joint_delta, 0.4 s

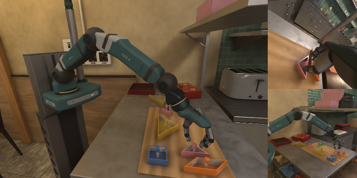R joints -5 53 70 21 0, 780 80 81, 0 -1 -100, 100 10 0, 29, tips 15 24 124, 21 68 125, 4 68 125. Torso joints 688. Base. Camera 866 -381 431, -58 74 -32, 79 61 -4

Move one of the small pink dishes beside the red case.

R495524501475504486t500506500i500492500m500492500 B500500500
